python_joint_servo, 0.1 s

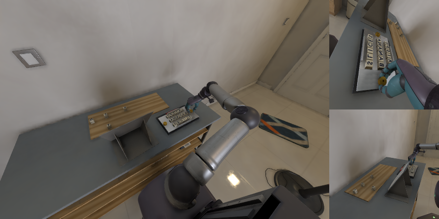R joints 83 67 62 62 -19 81 -98, 435 -388 790, 0 0 -100, 48 88 0, 19, tips 11 27 124, 24 60 125, 6 63 125, -10 40 62, -21 39 56. Torso joints 521. Base. Head -31 44. Camera 11 109 1410, 61 -36 -70, -51 -86 0
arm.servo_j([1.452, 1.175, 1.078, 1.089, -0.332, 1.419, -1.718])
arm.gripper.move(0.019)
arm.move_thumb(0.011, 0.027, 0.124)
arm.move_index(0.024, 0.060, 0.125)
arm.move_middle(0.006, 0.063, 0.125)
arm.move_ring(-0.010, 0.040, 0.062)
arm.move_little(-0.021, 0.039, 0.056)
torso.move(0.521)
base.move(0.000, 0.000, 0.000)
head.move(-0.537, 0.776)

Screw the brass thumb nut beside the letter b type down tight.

arm.servo_j([1.600, 1.026, 1.024, 1.392, -0.221, 0.932, -1.298])
arm.gripper.move(0.003)
arm.move_thumb(0.019, 0.049, 0.117)
arm.move_index(0.022, 0.052, 0.122)
arm.move_middle(0.005, 0.053, 0.121)
arm.move_ring(-0.010, 0.040, 0.059)
arm.move_little(-0.020, 0.040, 0.055)
